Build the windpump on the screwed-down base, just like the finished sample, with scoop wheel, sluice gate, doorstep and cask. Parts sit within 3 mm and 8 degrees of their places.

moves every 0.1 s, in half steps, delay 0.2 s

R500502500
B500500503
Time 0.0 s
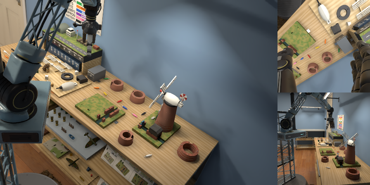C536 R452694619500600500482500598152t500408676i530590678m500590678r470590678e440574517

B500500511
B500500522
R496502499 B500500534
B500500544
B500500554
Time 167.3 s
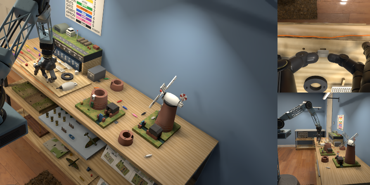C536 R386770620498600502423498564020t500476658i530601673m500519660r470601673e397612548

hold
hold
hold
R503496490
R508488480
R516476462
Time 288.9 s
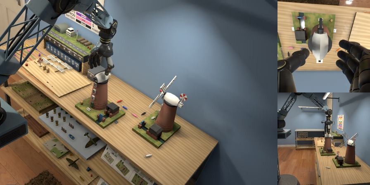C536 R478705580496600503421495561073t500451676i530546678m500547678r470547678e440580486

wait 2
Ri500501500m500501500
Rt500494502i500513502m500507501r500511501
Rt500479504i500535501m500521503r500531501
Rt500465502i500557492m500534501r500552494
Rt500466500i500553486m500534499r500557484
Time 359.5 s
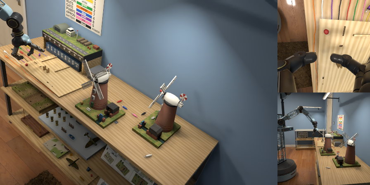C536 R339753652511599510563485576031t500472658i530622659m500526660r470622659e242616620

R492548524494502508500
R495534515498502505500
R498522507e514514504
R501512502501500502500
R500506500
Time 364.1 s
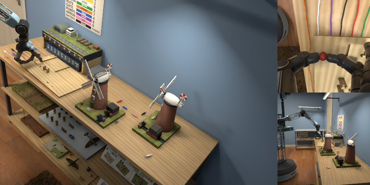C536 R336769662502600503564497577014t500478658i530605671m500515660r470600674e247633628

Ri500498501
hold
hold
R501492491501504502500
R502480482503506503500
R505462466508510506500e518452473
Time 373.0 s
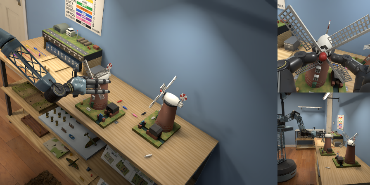C536 R469718564555516582583483447030t500473658i530622659m500526660r470622659e336645531

R499500498
R496500495
R492498490
R485496482
R477492472
R466490459e492472494
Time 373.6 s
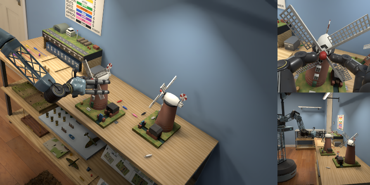C536 R469718563555516582583483447028t500473658i530625657m500525660r470624657e336645531

R459488449
R452490441
R451488439
R455490444
R463492454
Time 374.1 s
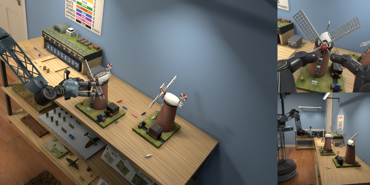C536 R460716552556516581583483447028t500473658i530625657m500525660r470624657e334637529

R473496465
R483494476
R492496488
hold
hold
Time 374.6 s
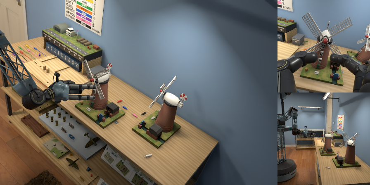C536 R451714541556516582583483447028t500473658i530625657m500525660r470624657e332631524

hold
hold
hold
hold
hold
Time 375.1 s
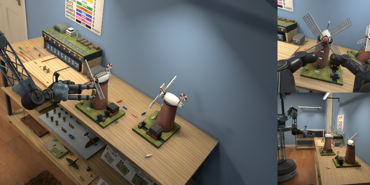C536 R451714540555516582583483447028t500473658i530625657m500525660r470624657e332631524

hold
hold
hold
hold
hold
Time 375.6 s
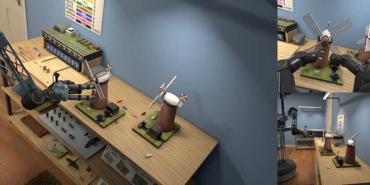C536 R451714540555516582583483447028t500473658i530625657m500525660r470624657e332631524

done
